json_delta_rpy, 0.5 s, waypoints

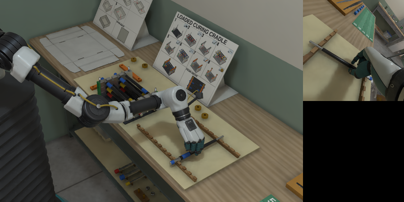R 312 -732 37, 0 0 -100, -42 -91 0, 7, tips 15 31 124, 16 62 126, 7 43 74, -10 40 66, -21 39 59. Base. Camera -793 -1185 1138, 70 40 -59, 50 -87 0

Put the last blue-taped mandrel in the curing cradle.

{"arm": {"position": {"x": 0.1, "y": 0.6, "z": -5.2}, "rotation": {"roll": -0.3, "pitch": 0.2, "yaw": 0.6}, "grip": 0.05, "thumb": {"thumb_x": -0.6, "thumb_y": 2.6, "thumb_z": 0.0}, "index": {"index_x": 0.0, "index_y": -2.6, "index_z": 0.0}, "middle": {"middle_x": -0.1, "middle_y": 0.3, "middle_z": -0.6}, "ring": {"ring_x": -0.1, "ring_y": 0.2, "ring_z": -0.4}, "little": {"little_x": 0.3, "little_y": 0.0, "little_z": 0.1}}, "base": {"forward": 0.0, "left": -0.2, "turn_left": 0.0}}
